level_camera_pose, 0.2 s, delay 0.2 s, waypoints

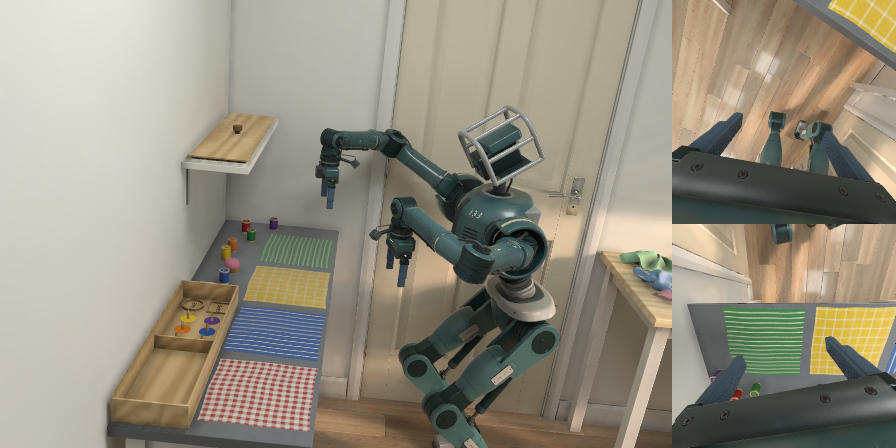R 33 744 2129, 0 100 0, 17 0 -98, 110. L 248 839 1783, 0 100 0, -20 0 98, 110. Base. Camera 1752, 3 36 93, 100 -9 0
R508686782500600500517500402110 L562710696500600500480500598110 B500500500

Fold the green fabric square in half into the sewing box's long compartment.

R507687782500600500497500400103 L560710698500600500470500595103
